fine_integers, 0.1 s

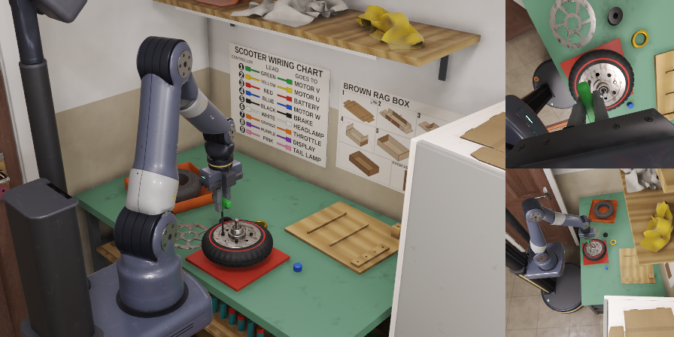R 392 130 180, 1 0 -100, 100 -7 1, 15. Base. Camera -595 -1011 1060, 62 64 -45, 72 -70 -1
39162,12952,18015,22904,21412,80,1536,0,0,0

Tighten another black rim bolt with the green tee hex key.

39093,13012,17978,27579,15018,135,0,16,-6,-2
